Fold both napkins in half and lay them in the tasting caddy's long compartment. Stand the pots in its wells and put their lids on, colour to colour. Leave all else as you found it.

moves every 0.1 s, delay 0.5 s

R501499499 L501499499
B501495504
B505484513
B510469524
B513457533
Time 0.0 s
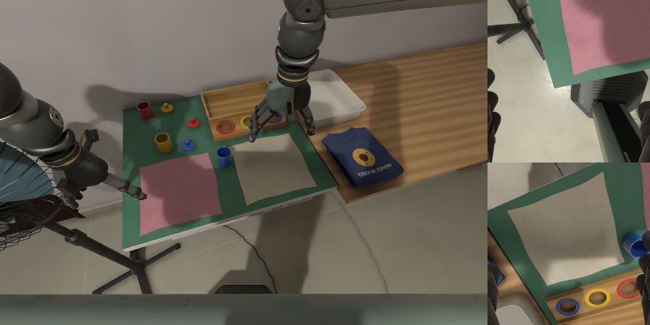C555 R525603348501600500400501500126t500425645i523574647m500574647r477574647e585509309 L422618309500600500600500500126t500576645i523426647m500426647r477426647e376504267

B515450538
B515450538
B513457533
B510469525
B505485514
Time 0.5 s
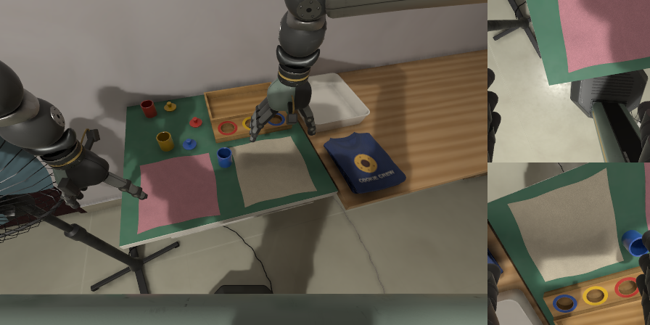C554 R527603348501600500400501500126t500425645i523574647m500574647r477574647e588509309 L423618309500600499600500500126t500576645i523426647m500426647r477426647e379504268

B502495508
B503495512
B506489525
B509481538
B512475548
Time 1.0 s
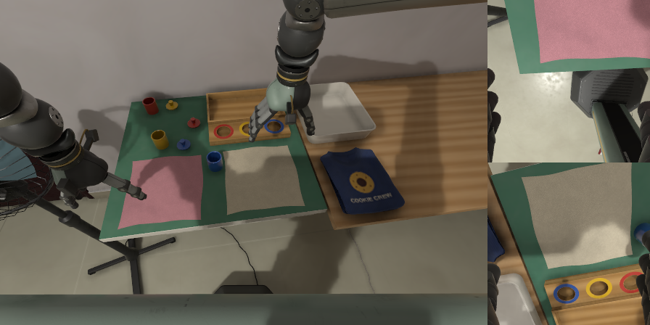C555 R525603347500600500400500500126t500425645i523574647m500574647r477574647e583508308 L421618309499600499600501500126t500576645i523426647m500426647r477426647e374504266

B515470558
B517468565
B519466570
B520464574
B520464575
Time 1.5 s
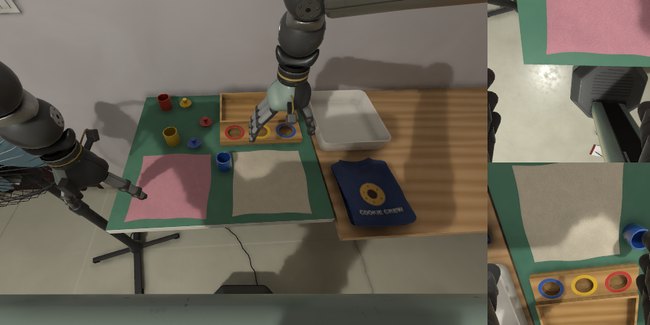C554 R526603348501600500400501500126t500425645i523574647m500574647r477574647e586509309 L422618309500600499600500500126t500576645i523426647m500426647r477426647e377504268

B519465575
B519466571
B517468565
B515472557
B512477549
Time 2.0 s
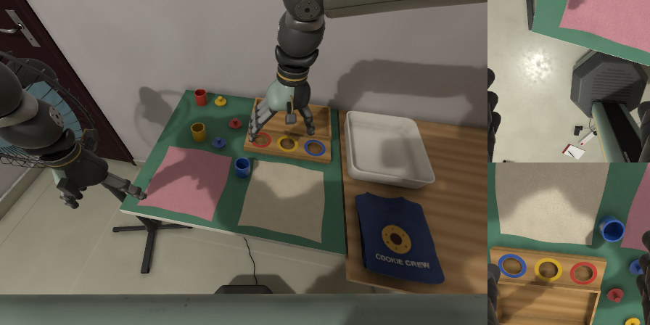C555 R525603348501600500400501500126t500425645i523574647m500574647r477574647e585509309 L422618309500600499600500500126t500576645i523426647m500426647r477426647e376505267

B509482538
B506487526
B503494513
hold
hold
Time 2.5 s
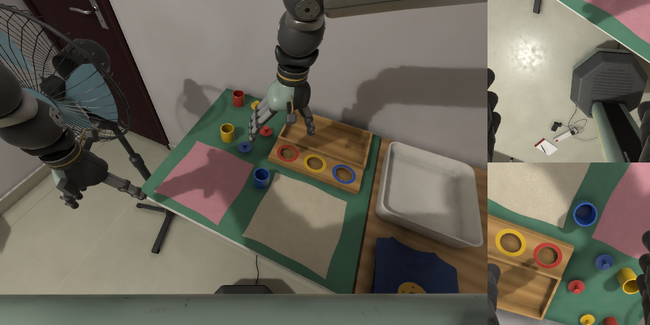C555 R525603348501600500400501500126t500425645i523574647m500574647r477574647e584508309 L422618309500600499600500500126t500576645i523426647m500426647r477426647e375504267

hold
R501500499
hold
hold
hold
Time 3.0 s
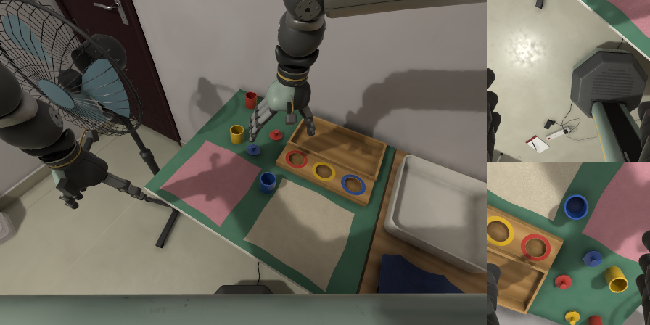C555 R525603347501600500400501500126t500425645i523574647m500574647r477574647e585508309 L422618309500600499600500500126t500576645i523426647m500426647r477426647e376504267

hold
hold
R501495499e499497501 L501495499e501496502
R501489499e499490501 L501488499e501489502
R501482499e499483501 L501482499e501482503
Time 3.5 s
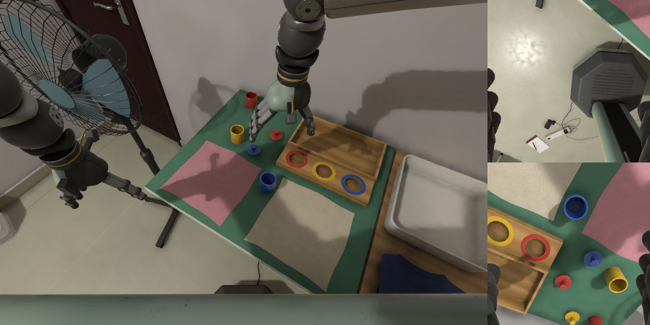C555 R526603348501600500400501500126t500425645i523574647m500574647r477574647e585509309 L422618309500600499600500500126t500576645i523426647m500426647r477426647e376504267

R501477498e499479501 L501477498e501479502
R501473498e499477500 L501473499e501476500
R501473499e499477499 L501472499e502476499
R501477499e498479500 L501477499e502478501
R502481499e499482501 L501481499e501481503
R501481499e499482501 L501480499e501481503
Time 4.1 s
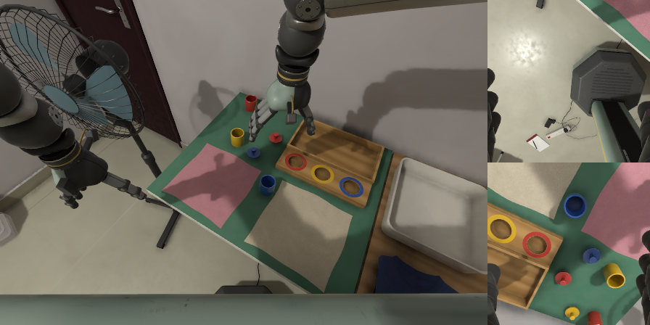C555 R525603348501600500400501500126t500425645i523574647m500574647r477574647e585510309 L422618309500600499600500500126t500576645i523426647m500426647r477426647e376506267

R501480499e499481501 L501479499e501480502
R501480499e499481501 L501480499e501480502
R501480499e499482501 L501480498e501481502
R501480499e499482501 L501479498e501480502
R501480498e499481501 L501480499e501480503
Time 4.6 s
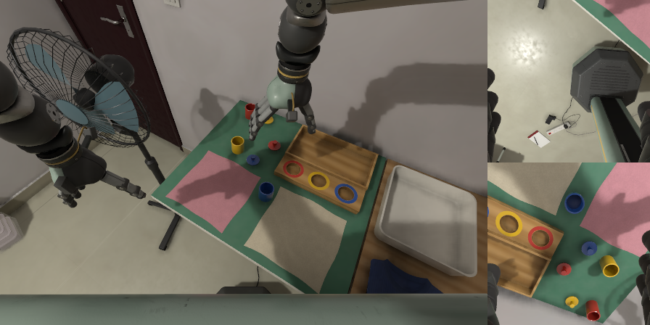C555 R526601348501600500400501500126t500425645i523574647m500574647r477574647e585508308 L422616309500600499600500500126t500576645i523426647m500426647r477426647e376504266

R501481498e499481501 L501481499e501481504
R501484499e499483502 L501484499e501482505
R501490499e499489503 L501490499e501487506
Re499496502
hold
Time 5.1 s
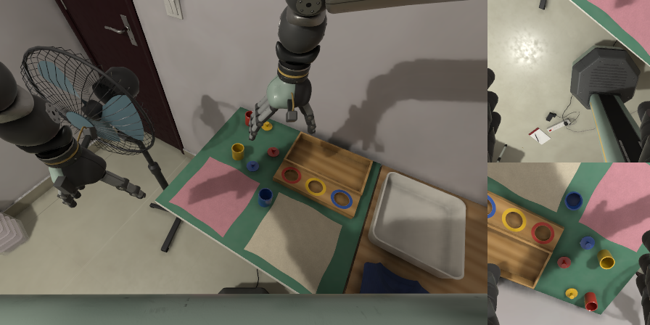C555 R525601347501600500400501500126t500425645i523574647m500574647r477574647e585508308 L422617309500600499600500500126t500576645i523426647m500426647r477426647e376504266

hold
hold
hold
hold
L500498499500499500500
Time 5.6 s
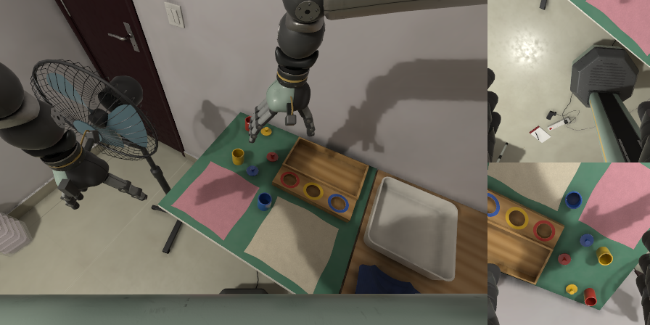C555 R526603347501600500400501500126t500425645i523574647m500574647r477574647e585509309 L422619309500600499600500500126t500576645i523426647m500426647r477426647e376505267

L497498501501497500500
L494498503501495499500
L491498503502492498500
L488498504502490498500e492506489
L486499505502488497500e491507487
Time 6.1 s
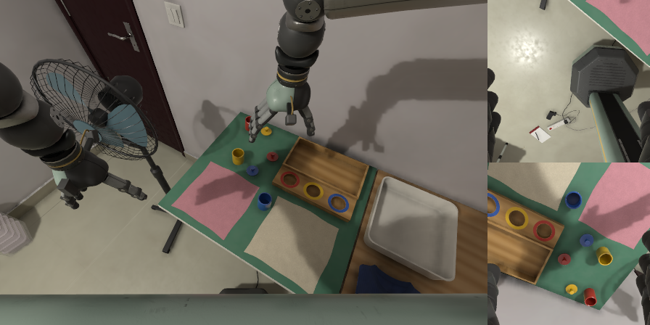C555 R525603347501600500400501500126t500425645i523574647m500574647r477574647e585509309 L422618309500600499600500500126t500576645i523426647m500426647r477426647e376505267

L484500506503486496500e489510484
L482501506503484496500e487513482
L482502505502483495500e486517482
L482505504502482493500e485521480
L482508504502481492500e485525480
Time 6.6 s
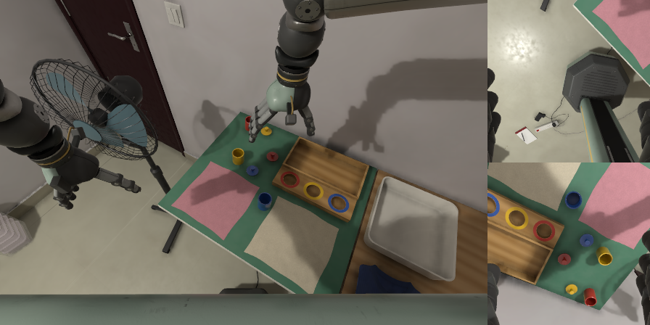C555 R525603347501600500400501500126t500425645i523574647m500574647r477574647e585509309 L416618312504600503598496517126t500576645i523426647m500426647r477426647e371508260

L484512504501480492500e486530484
L488515503500480491500e487534485
L492519503499480490500e488537487
R502499499 L498523504498481489500e489540490
L505527504497482488500e491546494
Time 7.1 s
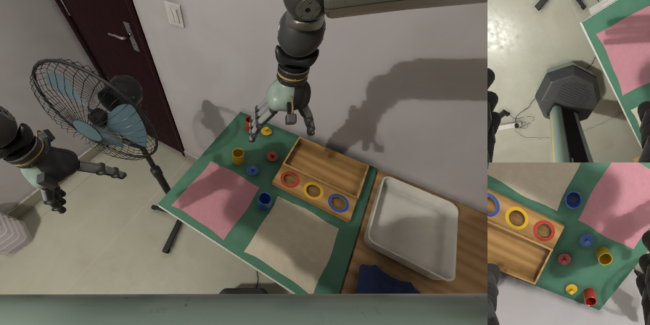C555 R525603348501600500400501500126t500425645i523574647m500574647r477574647e585509309 L406621315514599510586483548126t500576645i523426647m500426647r477426647e363519248

L512529505496484487500e494551499
L520531507495486487500
L528532509494488487500e502553512
L536532510493490488500e506550519
L543529513493493489500e510545526
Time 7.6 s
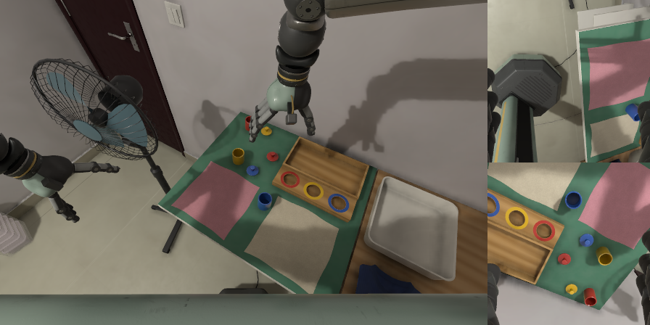C555 R526603348501600500400501500126t500425645i523574647m500574647r477574647e586509309 L404633319530594515558470576126t500576645i523426647m500426647r477426647e357540242

L550529512492495490500e514542532
L554525513492497492500e518537538
L556521512491499494500e522532542
L557518512492501496500e526526546
L555515511493503499500e528518548
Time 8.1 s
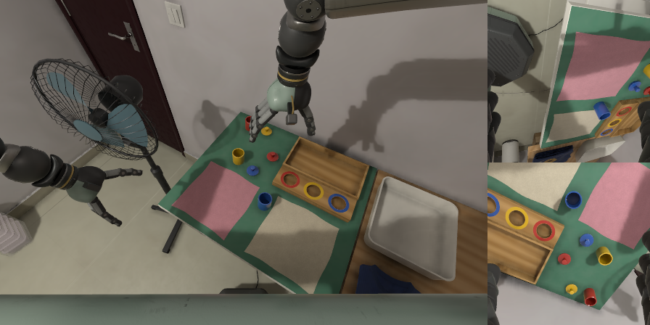C555 R526603348501600500400501500126t500425645i523574647m500574647r477574647e586509309 L420650325549586512532470590126t500576645i523426647m500426647r477426647e359567250

L552513510494505502500e531511549
L548510509495505504500e533505549
L542507509496505506500e534498547
L535505510497506508500e535492545
L529504511498506510500e537487543
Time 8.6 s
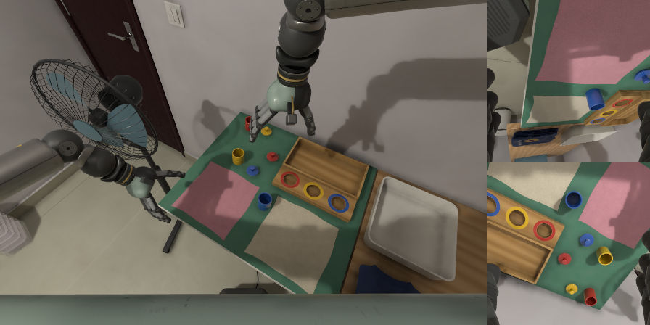C555 R526603347501600500400501500126t500425645i523574647m500574647r477574647e586509308 L450662331557582498530481594126t500576645i523426647m500426647r477426647e371583272

L523503512500505511500e537483540
L517500514502505512500e535479535
L511498516503504513500e535478531
L506497517504503513500e534477527
L503495518504503513500e532476522
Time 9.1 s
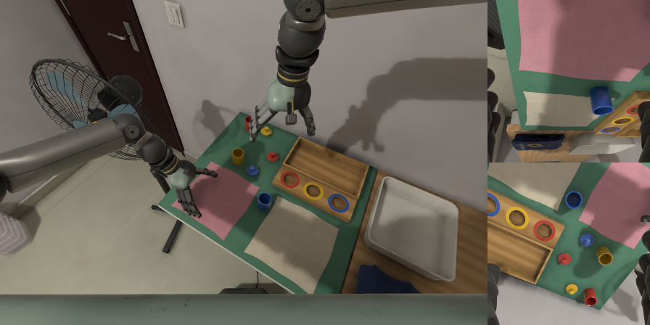C555 R526603347501600500400501500126t500425645i523574647m500574647r477574647e585508308 L471667337546588486541493591126t500576645i523426647m500426647r477426647e389581297

L499493519505502512500e529477519
L497492519506502511500e526479515
L496491518505501510500e523480511
L495491516505501509500e522482510
L495491514505501508500e518486507
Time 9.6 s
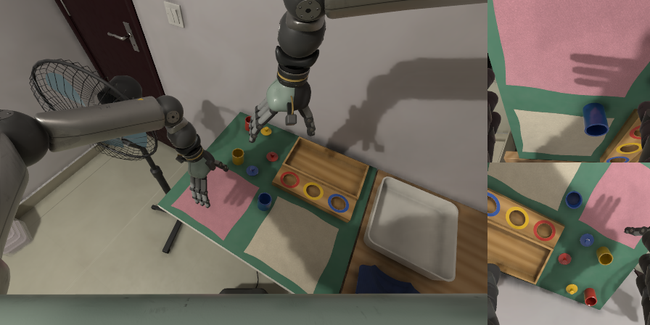C555 R526603347501600500400501500126t500425645i523574647m500574647r477574647e585509308 L476667347523597488549499587126t500576645i523426647m500426647r477426647e406568313

L496492512504500506500e516488506
L497494508503500505500
L498495505502500503500
L499497502
L499499500
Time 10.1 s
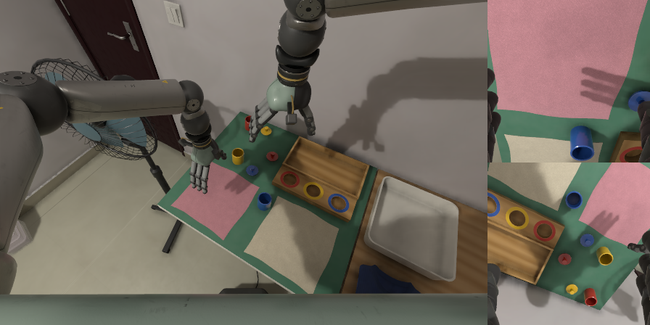C555 R525603347501600500400501500126t500425645i523574647m500574647r477574647e585508308 L473663357505600497551500586126t500576645i523426647m500426647r477426647e417557318

hold
hold
hold
hold
hold
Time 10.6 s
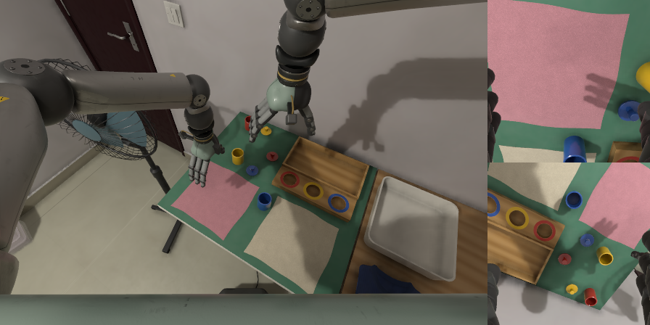C555 R525603347501600500400501500126t500425645i523574647m500574647r477574647e585508308 L472661360500600500551500586126t500576645i523426647m500426647r477426647e420555319

L500498498
L500498497
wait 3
R497508498500496500500t500503500i500497500m500497500r500497500 L499500500t500497500i500503500m500503500r500503500
R494517497500492500500t500506500i500494500m500494500r500494500 L498502500t500493500i500507500m500507500r500507500
R491527496500488500500t500509500i500491500m500491500r500491500 L498504500t500490500i500509500m500509500r500509500
R488534495500485500500t500510500i500490500m500490500r500490500 L497504501t500489500i500510500m500510500r500510500
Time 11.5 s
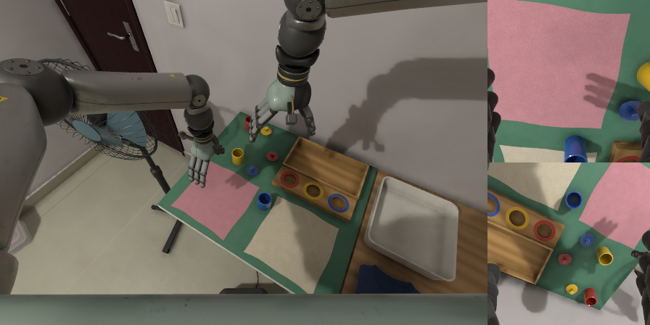C555 R525603347501600500400501500126t500425645i523574647m500574647r477574647e585508308 L472661360500600500551500586126t500576645i523426647m500426647r477426647e420555319

R486538494500484500500t500510500i500490500m500490500r500490500 L496504501t500491500i500510500m500510500r500510500
R486538494501483501500t500508499i500489499m500489499r500489499e484518512 L496505500t500492500i500511500m500511500r500511500
R487538495501483501500t500506499i500489499m500489499r500489499e483517511 L497505500t500494500i500511500m500511500r500511500
R487538495500483500500t500506500i500489500m500489500r500489500 L497504500t500494500i500511500m500511500r500511500
R487539494500483500500t500507500i500490500m500490500r500490500 L497504501501500501500t500494500i500511500m500511500r500511500
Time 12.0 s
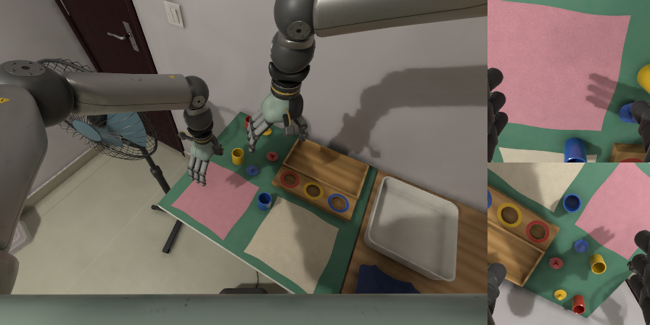C555 R522614346501600499402501482113t500434646i523564647m500564647r477564647e581514312 L471662360500600500551500586112t500566645i523436647m500436647r477436647e420556319

R487539494501483501500t500508499i500489500m500489500r500489500 L497505501t500493499i500511500m500511500r500511500
R487538495501483501500t500509500i500489500m500489500r500489500 L497505501t500492499i500511500m500511500r500511500
R487538495500483501500t500509500i500488500m500488500r500488500 L497505501t500491500i500512500m500512500r500512500
R487538494500483500500t500510500i500488500m500488500r500488500e477521506 L497505501t500490500i500512500m500512500r500512500
R487538494501483500500t500510500i500494500m500494500r500494500 L497505500t500490500i500505500m500505500r500505500
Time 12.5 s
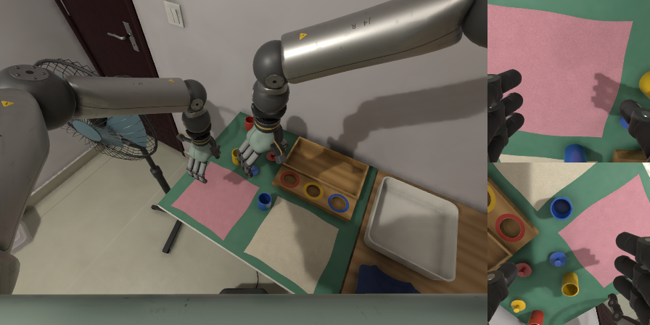C555 R514636344501600499412501452086t500443645i523548647m500548647r477548647e572524318 L469666361500600500551500586086t500556646i523452647m500452647r477452647e420557319

R487537495501484501500t500510500i500495500m500495500r500495500 L496504500t500490500i500505500m500505500r500505500
R488535495500485501500t500510500i500496500m500496500r500496500e488533504 L497504500t500490500i500504500m500504500r500504500
R491527496500488500500t500511500e492529503 L498503500t500489500
R495518496500491500500t500503500i500498500m500498500r500498500e492518501 L499502500t500498499
R497508498t500509498i500494499m500494499r500494499 L500500500t500491498i500506499m500506499r500506499
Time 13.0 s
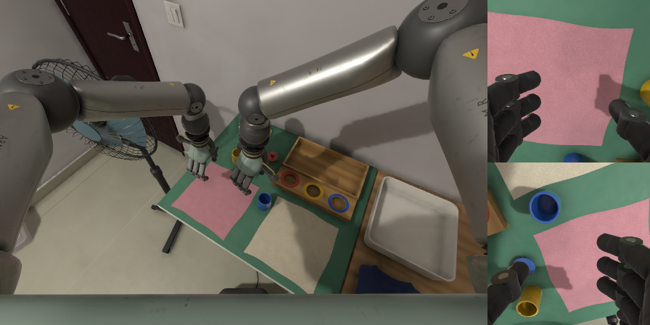C555 R508655341501600500431500428060t500455645i523533647m500533647r477533647e563534321 L468668362499600500551500586061t500546645i523467647m500467647r477467647e420559319

Rt500502500i500499500m500499500r500499500 Lt500497500i500501500m500501500r500501500
Rt500503499i500499500m500499500r500499500 Lt500498500i500501500m500501500r500501500
Rt500501500i500502500m500502500r500502500 Lt500498501i500498500m500498500r500498500
Ri500502500m500502500r500502500 Lt500498500
R501499499
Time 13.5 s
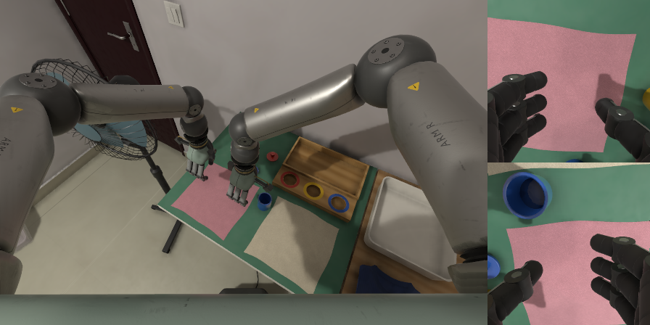C555 R502671340500600499449500414043t500467645i523527646m500527646r477527646e555548323 L466671363500600500551500586044t500534645i523473647m500473647r477473647e420560319

R501499498
R502498498
hold
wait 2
R498508500500500501500t500503500i500497500m500497500r500497500 L498508499499500501500t500497500i500503500m500503500r500503500
R496519501499500502500t500504500i500496500m500496500r500496500e497523501 L495519499498500501500t500495500i500505500m500505500r500505500
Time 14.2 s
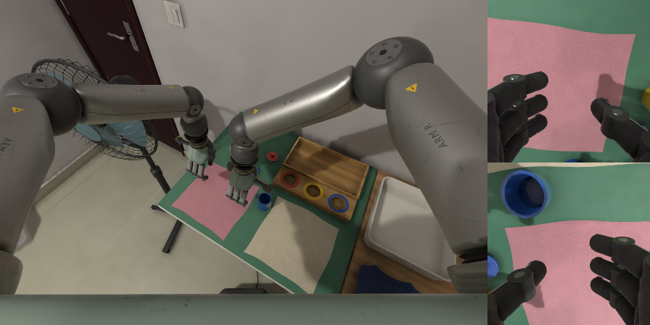C555 R502671339500600500449500414040t500470644i523528646m500528646r477528646e556548323 L466671363500600500551500586040t500530645i523472647m500472647r477472647e420560319

R494532501497500502500i500496500m500496500r500496500e496536498 L493532499497501502500i500505500m500505500r500505500
R493540503496500502500t500504500i500496500m500496500r500496500e489542496 L491540499496501502500t500495500i500505500m500505500r500505500
R492539503496500502500t500504500i500496500m500496500r500496500e489543493 L491539499497500502500t500495500i500504500m500504500r500504500
R494532501497501502500i500496500m500496500r500496500 L492532499498500502500t500499500i500501500m500501500r500501500
R497523499t500504500 L496522498t500495499i500503499m500503499r500503499
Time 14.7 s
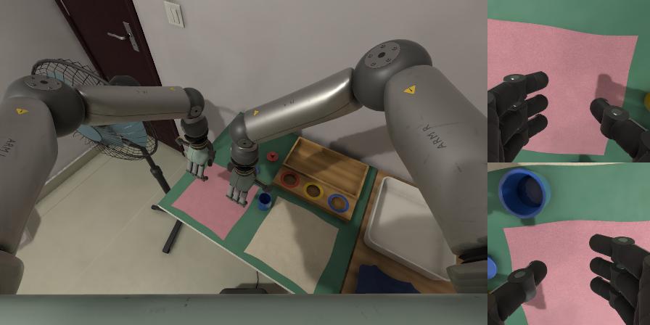C555 R502675340499600499449498414036t500472644i523526646m500526646r477526646e556552323 L465675363499600499551502586036t500528645i523475647m500475647r477475647e422563319

R499514498t500502500i500499500m500499500r500499500 L498513497500500501500t500499500i500501500m500501500r500501500
R497506493t500507498i500497499m500497499r500497499 L496506493t500497500i500501500m500501500r500501500
R494501489t500501500i500499500m500499500r500499500 L494502488t500493498i500504499m500504499r500504499
R492499486t500503500i500499500m500499500r500499500 L492500485t500488496i500507498m500507498r500507498
R492499485t500507498i500496499m500496499r500496499 L491500484t500501500i500499500m500499500r500499500
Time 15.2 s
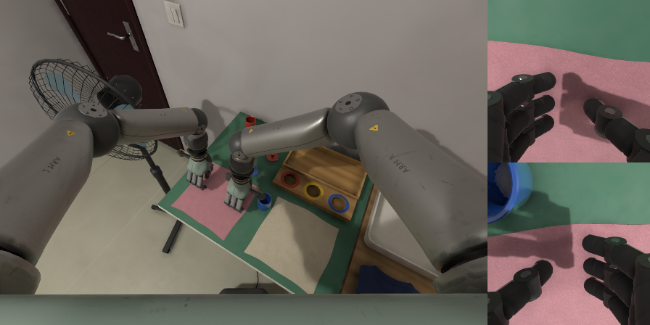C555 R498694341496600492448491415026t500477644i523520646m500520646r477520646e551571320 L461694363496600493551508585026t500523645i523479646m500479646r477479646e432576318

R492499485t500499500i500501500m500501500r500501500 L492499484t500504502i500497501m500497501r500497501
R492499484t500497501i500501501m500501501r500501501 L492498484
R493499485t500496502 L492499485t500504502
R494499487 L493500487
R496499493 L496501491
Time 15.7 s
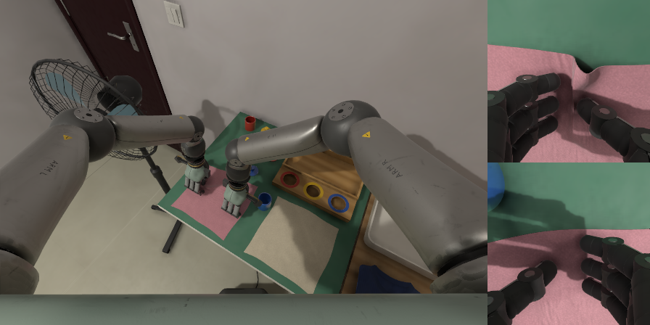C555 R495696336496600493448492415019t500481644i523518646m500518646r477518646e549573319 L457696357495600493551509585013t500515642i523484645m500484645r477484645e426576317

L498501494
R501500499 Lt500498499
Lt500497499
R501499499 Lt500496499
Lt500495499
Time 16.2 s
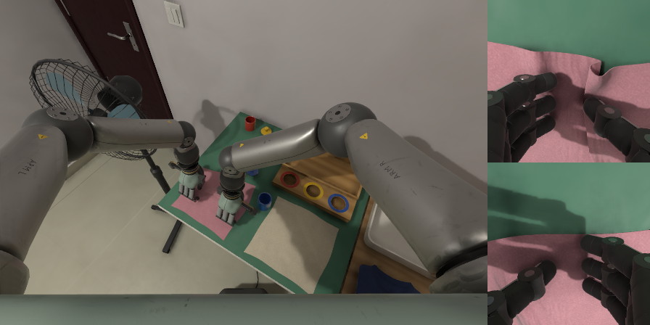C555 R491696330496600493448492415023t500479645i523519647m500519647r477519647e548574319 L454695352495600494551508585025t500524646i523481646m500481646r477481646e419574316

hold
R500499499 Lt500495499
hold
R500499499 Lt500496499
hold
hold
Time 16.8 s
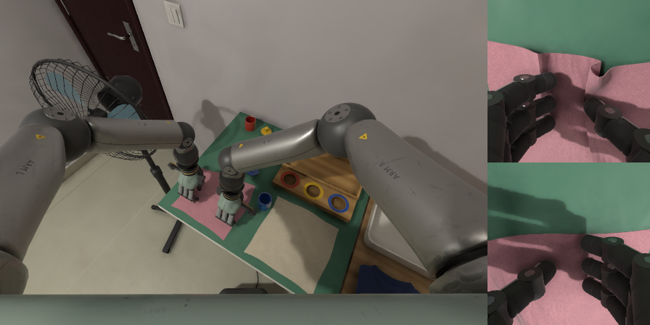C555 R491696329496600493448492415023t500479645i523519647m500519647r477519647e548574319 L454695351495600494551508585024t500522645i523481646m500481646r477481646e418574316

hold
R501494499504500498500
R503490502507500497500e500497501
R508492512503500498500e507502500
R515497522498500501500e511503501
R517500525496500503500
R514502522496500503500 Lt500499500
R509505513 L500500499
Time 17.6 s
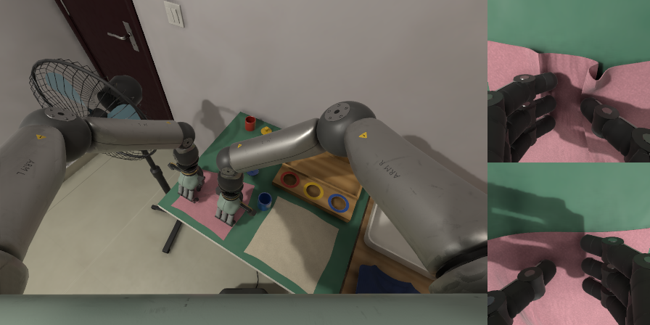C555 R491694330498600498448497415023t500479645i523519647m500519647r477519647e548573319 L454696351495600493551508585022t500520645i523481646m500481646r477481646e418574315

R503508502
R497505493 Lt500501500
R494501488
R492500485
R492500485 Lt500501500
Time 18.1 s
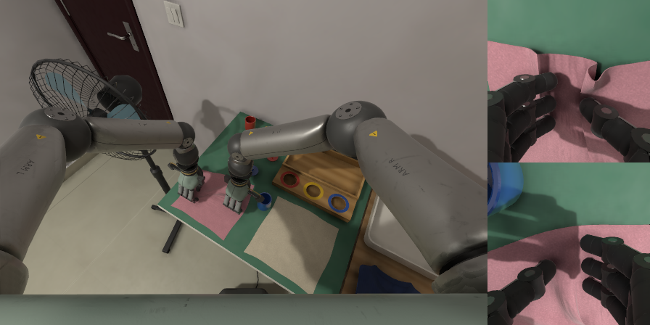C555 R497694341496600493448492415023t500479645i523519647m500519647r477519647e552574320 L454695351495600493551508585021t500519644i523481646m500481646r477481646e418574315

R491499484 Lt500501501
R491499485
R492499486 Lt500502501
R494500488 Lt500502501
R497500492
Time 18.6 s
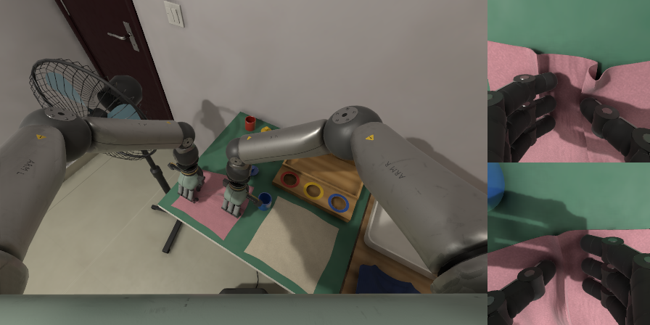C555 R495696336496600493448492415023t500479645i523519647m500519647r477519647e551576319 L454695351495600493551508585022t500520644i523481646m500481646r477481646e418574316

Lt500502501
hold
hold
Lt500503501
Rt500502500i500498500m500498500r500498500 Lt500500501i500501500m500501500r500501500
